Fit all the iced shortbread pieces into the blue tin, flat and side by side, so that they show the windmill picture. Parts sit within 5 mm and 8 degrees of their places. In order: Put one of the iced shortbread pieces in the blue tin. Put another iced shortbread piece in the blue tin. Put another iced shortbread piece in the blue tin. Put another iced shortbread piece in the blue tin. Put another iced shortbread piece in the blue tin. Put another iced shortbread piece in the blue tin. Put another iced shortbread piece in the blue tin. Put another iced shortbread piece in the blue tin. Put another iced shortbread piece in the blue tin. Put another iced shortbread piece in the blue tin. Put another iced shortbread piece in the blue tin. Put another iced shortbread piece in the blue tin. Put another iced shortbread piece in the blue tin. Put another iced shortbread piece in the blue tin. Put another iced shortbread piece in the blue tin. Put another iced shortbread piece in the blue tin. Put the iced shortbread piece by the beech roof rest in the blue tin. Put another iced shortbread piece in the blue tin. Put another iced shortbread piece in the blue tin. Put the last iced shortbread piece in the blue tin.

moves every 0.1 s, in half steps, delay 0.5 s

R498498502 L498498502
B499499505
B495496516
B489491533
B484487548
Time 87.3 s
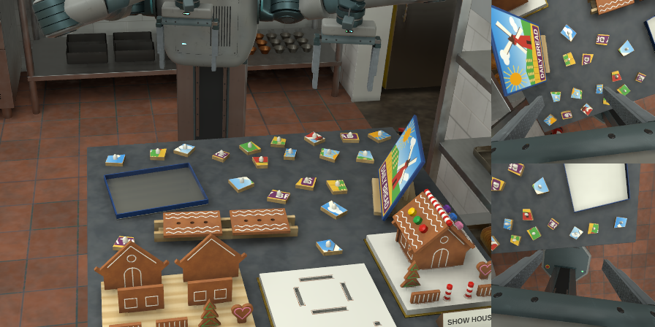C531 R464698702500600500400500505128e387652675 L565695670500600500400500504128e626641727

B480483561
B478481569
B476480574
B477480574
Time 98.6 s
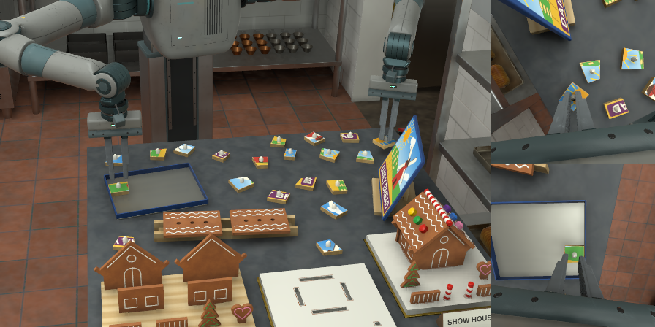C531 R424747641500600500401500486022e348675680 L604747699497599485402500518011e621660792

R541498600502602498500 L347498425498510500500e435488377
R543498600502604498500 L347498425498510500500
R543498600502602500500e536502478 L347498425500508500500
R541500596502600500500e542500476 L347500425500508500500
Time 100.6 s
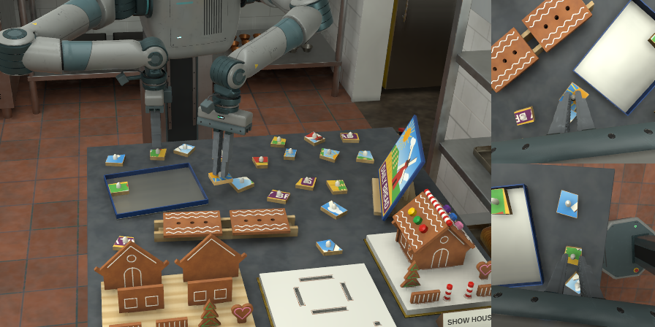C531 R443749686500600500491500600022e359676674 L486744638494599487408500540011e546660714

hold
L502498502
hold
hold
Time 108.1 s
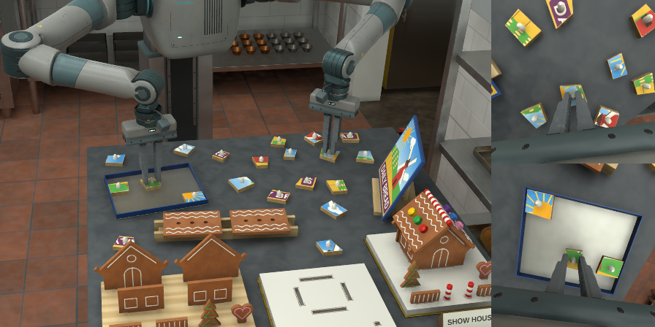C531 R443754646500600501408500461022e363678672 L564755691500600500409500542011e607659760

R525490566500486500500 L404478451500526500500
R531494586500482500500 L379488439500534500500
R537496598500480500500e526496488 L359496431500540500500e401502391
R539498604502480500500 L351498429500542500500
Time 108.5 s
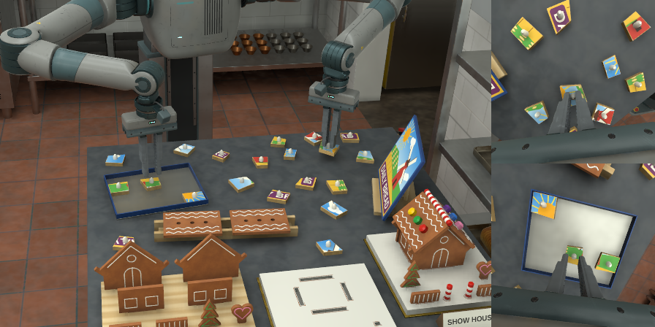C531 R444749647500600500408500460022e363675672 L563750691500600500410500543011e607656759

R539498604502480500500 L349498427498542500500
R539498606502478500500 L351498427498540500500
R539498604500478500500 L351498427498540500500e371520409
R539500600500480500500 L351498427498542500500e365520417
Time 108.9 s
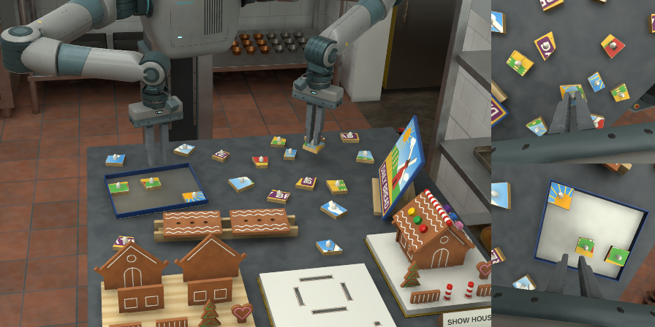C531 R448746657500600499411500454022e364674672 L548744683500600500417500555011e598653749

R533504584502482500500 L351498429498542500500e359524425
R525508568502486500500 L351498427498542502500e353530433
R520514550502490500500 L351498427498542502500e345534441
R516516540 L355500429498540502500e336536449
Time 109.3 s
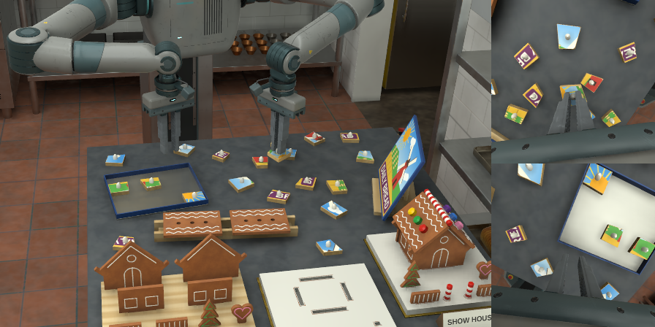C531 R454746674500600500417500444022e370674669 L524744671500600500432500574011e580654731

R510512526500496500500 L371502437498536500500
L394506449498530500500
L424512461498522500500
L448516474496516500500
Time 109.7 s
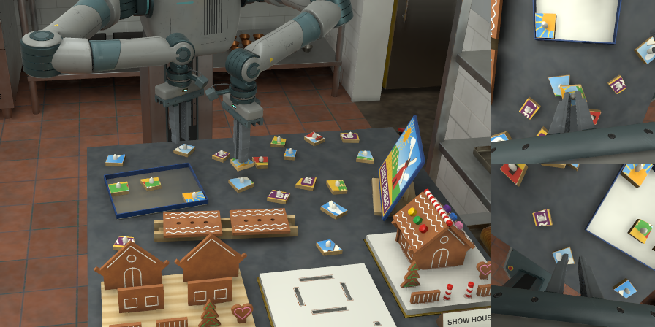C531 R459746687500600499423499436022e378675667 L502744660500600500450500586011e556658718

L470514486
hold
hold
hold
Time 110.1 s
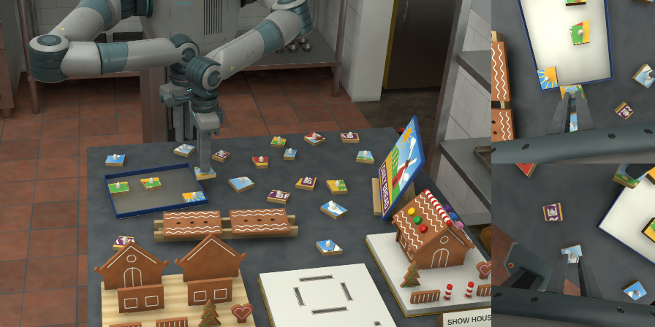C531 R461749693500600500426500433022e383677666 L476744647500600501472499596011e530663710

hold
hold
L504498502
hold
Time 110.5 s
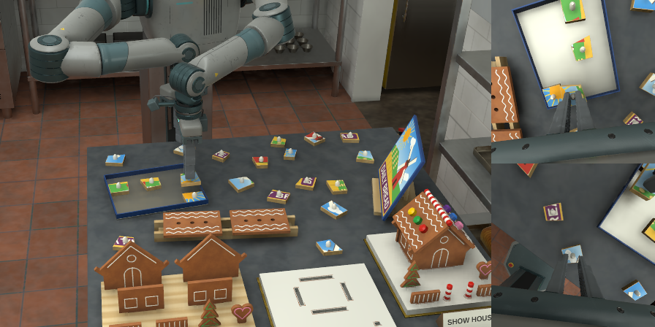C531 R462749693500600500426500433022e383677666 L468747643500600500479500598011e521667709

hold
hold
L502496504
hold
hold
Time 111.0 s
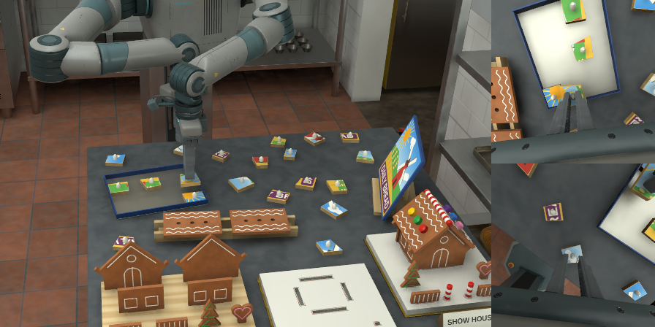C531 R462749693500600500426500433022e382677666 L468747643500600500479500598011e521667709

R502506502 L502508504
R502514502 L502518504
R502522502 L502530504
R502526504 L502532502
R500524504 L504526502
R500518504 L506518500
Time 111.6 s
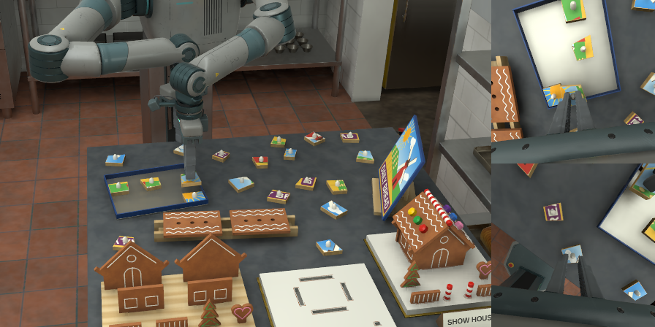C531 R462749693500600500426500433022e382677666 L469747643500600500479500598011e521667709

R500510502
R502504502500500500488 L504504502500500500511
hold
hold
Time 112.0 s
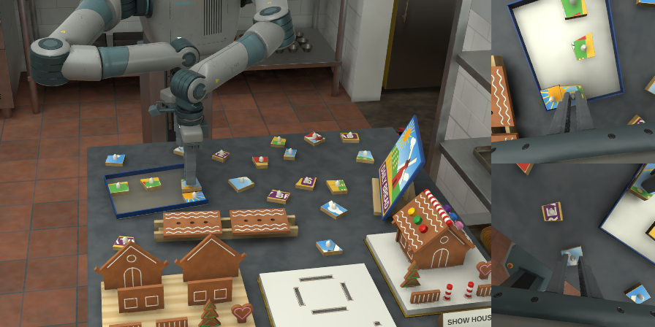C531 R462753693500600500426500433022e383679666 L469752643500600500479500598011e521670709

R502500502500500500497
hold
hold
R502496502 L500494502
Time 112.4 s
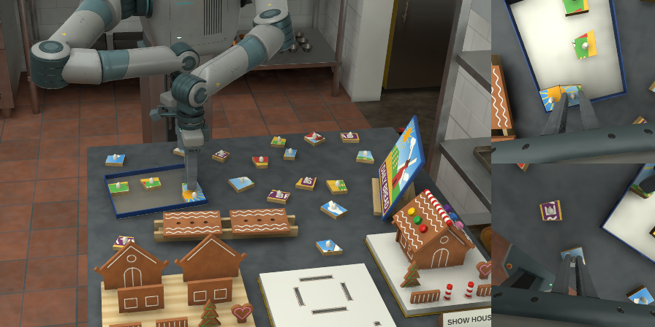C531 R462755693500600500426500433011e383681666 L470754642500600500479500598022e521672709

R502480502 L500480502e494488502
R502466502 L502462504e496476500
R500464504 L508452512
R498476502500502500500 L520456524500502500500
R492474490500514500500 L540470542
R486464474500528500500 L559484565500504500500
R476460456500550500500e454472512 L581492589500504502500e630466523
